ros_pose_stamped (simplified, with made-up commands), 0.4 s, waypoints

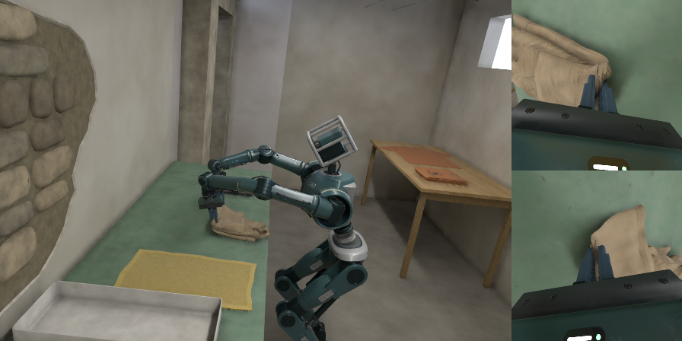R 552 -126 66, -24 2 -97, -97 5 24, 7. L 564 90 65, -25 2 -97, 97 -4 -25, 7. Base. Camera 428 1711 866, -2 -95 -31, -100 -1 10
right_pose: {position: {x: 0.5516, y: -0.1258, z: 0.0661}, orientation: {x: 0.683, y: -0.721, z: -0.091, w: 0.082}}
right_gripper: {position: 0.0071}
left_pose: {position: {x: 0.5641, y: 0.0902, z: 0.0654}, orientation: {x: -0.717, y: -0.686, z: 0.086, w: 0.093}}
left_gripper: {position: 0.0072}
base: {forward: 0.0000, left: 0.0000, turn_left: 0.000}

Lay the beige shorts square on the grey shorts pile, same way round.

right_pose: {position: {x: 0.5703, y: -0.1269, z: 0.0447}, orientation: {x: 0.682, y: -0.721, z: -0.089, w: 0.082}}
right_gripper: {position: 0.0051}
left_pose: {position: {x: 0.5834, y: 0.0892, z: 0.0444}, orientation: {x: -0.717, y: -0.686, z: 0.082, w: 0.092}}
left_gripper: {position: 0.0043}
base: {forward: 0.0002, left: 0.0000, turn_left: 0.000}
